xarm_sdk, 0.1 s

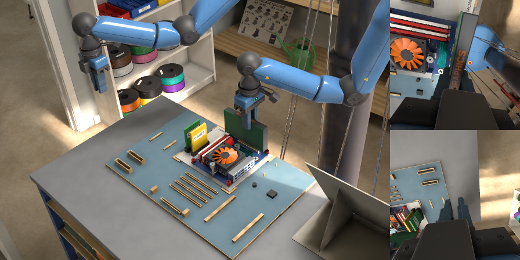R 606 -500 262, 1 0 -100, 1 -100 0, 15. L 319 -107 133, -1 -1 -100, -100 -1 1, 24. Base. Camera 1231 686 1088, -51 -59 -63, -71 70 -9
right.set_servo_cartesian([606.0, -499.9, 262.0, -179.9, -0.3, 0.4])
right.set_gripper_position(135)
left.set_servo_cartesian([318.6, -107.2, 133.4, 179.6, -0.7, -89.5])
left.set_gripper_position(214)
base.move(0.0, 0.0, 0.0)

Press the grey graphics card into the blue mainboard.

right.set_servo_cartesian([606.1, -499.9, 261.9, -179.9, -0.3, 0.4])
left.set_servo_cartesian([318.0, -106.8, 129.6, 179.6, -0.8, -89.5])
left.set_gripper_position(126)
base.move(0.2, 0.0, 0.0)
